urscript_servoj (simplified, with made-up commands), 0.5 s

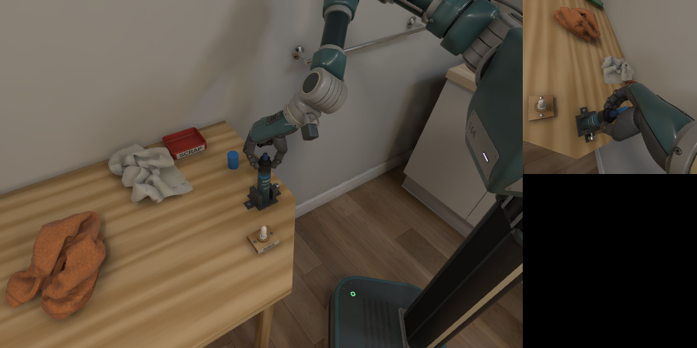R joints 109 33 -127 123 -132 63 -75, 491 -47 933, -1 0 -100, 100 1 -1, 24, tips 14 28 124, 24 66 125, 7 67 126, -10 43 56, -22 42 51. Torso joints 704. Base. Camera 435 525 1469, 8 -70 -71, -99 -15 4
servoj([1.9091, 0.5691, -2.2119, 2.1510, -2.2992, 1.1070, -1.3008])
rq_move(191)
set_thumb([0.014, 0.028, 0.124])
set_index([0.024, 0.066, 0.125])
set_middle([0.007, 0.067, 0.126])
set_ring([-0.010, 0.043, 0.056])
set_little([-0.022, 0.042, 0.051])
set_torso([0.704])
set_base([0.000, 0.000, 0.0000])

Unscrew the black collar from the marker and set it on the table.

servoj([1.9918, 0.7079, -2.3431, 2.0610, -2.0865, 0.4753, -2.2487])
rq_move(225)
set_thumb([0.014, 0.027, 0.124])
set_index([0.024, 0.067, 0.125])
set_middle([0.007, 0.068, 0.126])
set_ring([-0.010, 0.042, 0.056])
set_little([-0.022, 0.042, 0.052])
set_base([0.000, 0.000, 0.0003])
